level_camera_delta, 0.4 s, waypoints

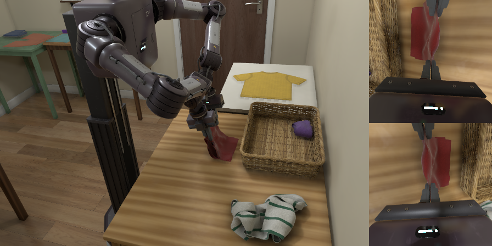R 47 734 1009, 28 96 5, 92 -25 -29, 3. L 82 734 1121, 20 96 -20, -92 25 29, 3. Base. Camera 820, -4 54 84, 100 8 0

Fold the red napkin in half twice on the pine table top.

R453544515493500476498 L453543514492501477499 B500500500
